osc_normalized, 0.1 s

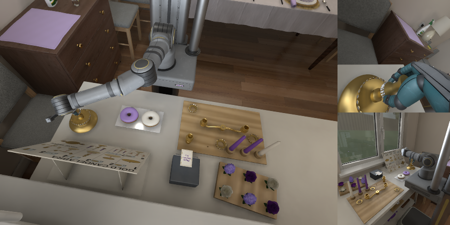R 415 -359 883, 0 0 -100, -81 -58 0, 24, tips 10 20 104, 18 57 106, 3 57 105. Base. Camera 775 108 1597, -52 -3 -86, -15 99 5

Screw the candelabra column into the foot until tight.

[0.000, -0.002, 0.005, 0.007, 0.010, -0.018, 0.77, 0.000, 0.000, 0.000, 0.000, 0.000, 0.000, 0.000, 0.000, 0.000, 0.000, 0.000, 0.000]
